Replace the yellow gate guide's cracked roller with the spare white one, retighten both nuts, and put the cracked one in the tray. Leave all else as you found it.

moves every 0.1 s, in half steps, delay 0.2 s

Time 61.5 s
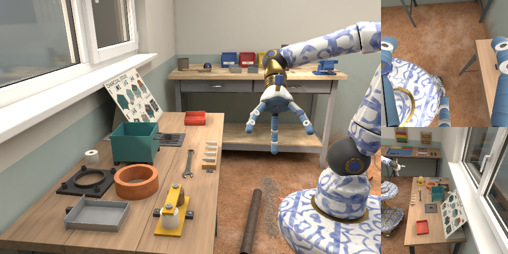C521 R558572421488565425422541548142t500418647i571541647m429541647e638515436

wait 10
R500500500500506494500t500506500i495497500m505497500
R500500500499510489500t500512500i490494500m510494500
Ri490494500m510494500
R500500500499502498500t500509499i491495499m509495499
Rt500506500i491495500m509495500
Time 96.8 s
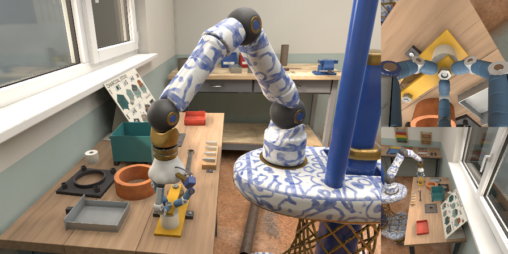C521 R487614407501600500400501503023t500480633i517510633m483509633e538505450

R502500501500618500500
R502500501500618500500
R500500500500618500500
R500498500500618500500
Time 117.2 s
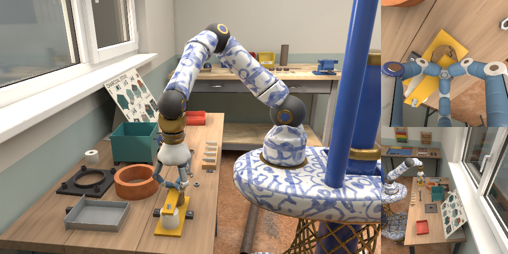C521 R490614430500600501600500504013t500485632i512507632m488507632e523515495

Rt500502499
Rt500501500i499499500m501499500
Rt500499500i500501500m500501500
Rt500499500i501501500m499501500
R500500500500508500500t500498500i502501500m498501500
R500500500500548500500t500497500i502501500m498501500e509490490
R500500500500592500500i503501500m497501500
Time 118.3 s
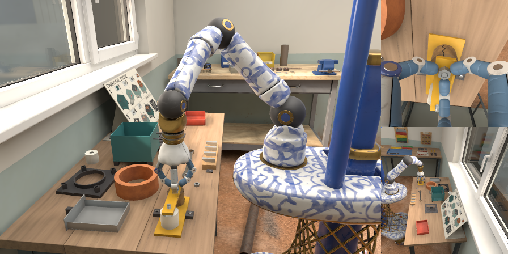C521 R490614430500600500582500443022t500481632i516509632m484509632e526511491

R500498500500618500500
R500498500500618500500
R500498500500618500500
R500500500500618500500
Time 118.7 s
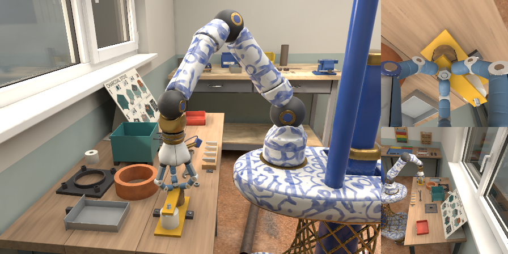C521 R490614431500600500509500400023t500481632i517510632m483510632e531506483

R500500500500618500500
R500498500500618500500
R502498501500618500500e513490479
R499500502500618500500
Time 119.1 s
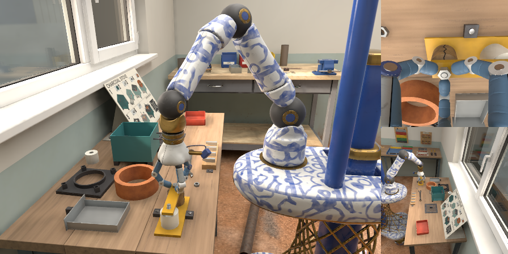C521 R490614430500600500429501429023t500481632i517510632m483510632e536502476

R499500502500618500500
R500500500500618500500
R500498500500618500500
R500500500500618500500
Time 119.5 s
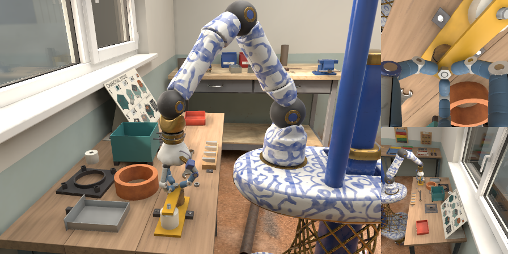C521 R490614431501600501402501520023t500481632i517510632m483510632e539500469

R500500500499618502500
R502500501499618502500
R502498501500618500500
R500500500500618500500
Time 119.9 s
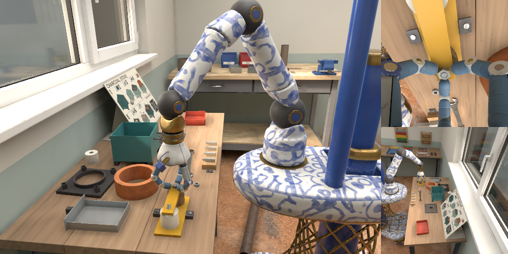C521 R490614431500600500452500588023t500481632i517510632m483510632e542499464

R500500500500618500500
R500500500500610500500e506500487
R500498500500570500500
hold
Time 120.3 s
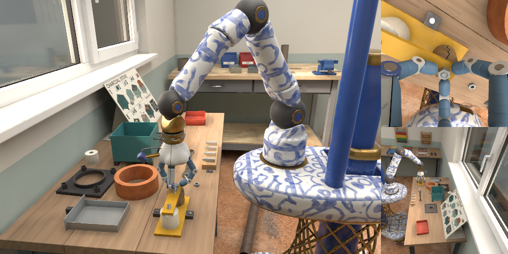C521 R490614431500600500525500597023t500481632i517510632m483510632e544499461

hold
hold
R500500500500506500500t500503500i498499500m502499500
R500500500500514500500t500505500i496498500m504498500
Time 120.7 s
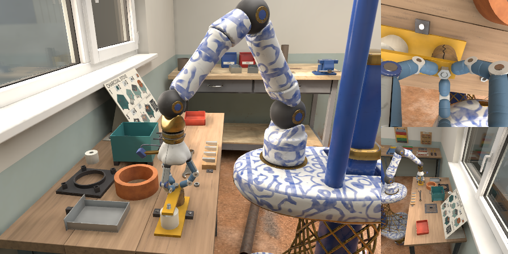C521 R490614431500600500545500589023t500481632i517510632m483510632e544499460

R500500500500516500500
R500500500500506500500t500504500i496497500m504498500
R500500500500462500500t500499500i496497500m504498500
R499500502500416500500t500499500i499499500m500499500
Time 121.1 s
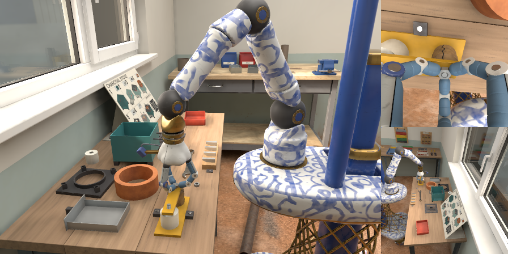C521 R490614431500600500552500585016t500485633i514508632m486508632e545499460

R499500502500394500500t500502498i497498497m503498497
R500500500500388500500t500505497i495497496m506497496
R500500500500388500500t500506496i494496495m507497495
R500498500500388500500t500505497
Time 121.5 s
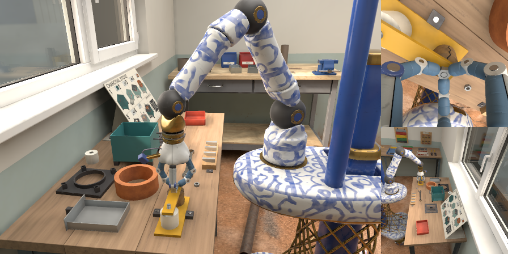C521 R490614431500600500485500599014t500485632i512508632m487507632e543499463

R500498500500388500500
R500498500500388500500
R502498501500388500500e488504526
R502498501500390500500
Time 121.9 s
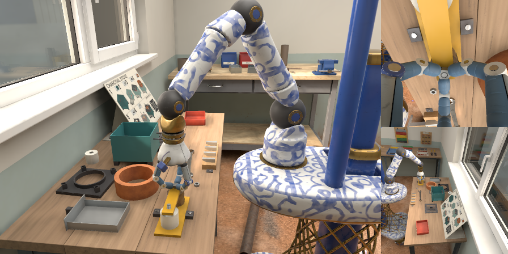C521 R490614431500600500423500564013t500485632i512507632m487507632e542499466

R500498500500390500500
R500498500500388500500
R500498500500388500500
R500498500500388500500
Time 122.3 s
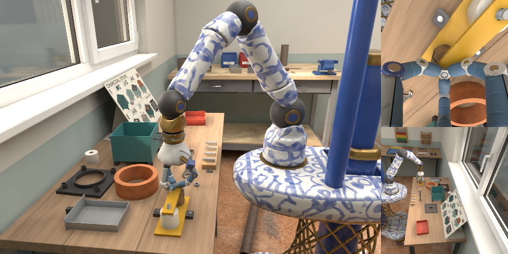C521 R490614431500600500401500488013t500486632i512507632m487507632e539500470

R500500500500388500500e482512530
R500500500500388500500
R500498500502388501500
R502498501502390501500
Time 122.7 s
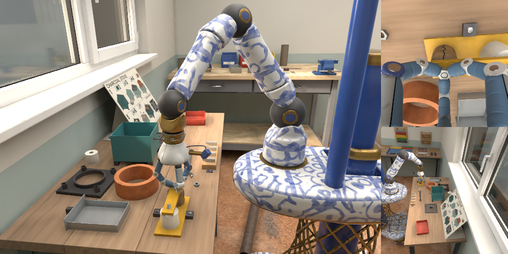C521 R490614431500600500451500413013t500486632i512507632m488507632e535503478

R502498501500390500500
R500498500501388498500e474520538
R500500500501388498500
R500500500500388500500
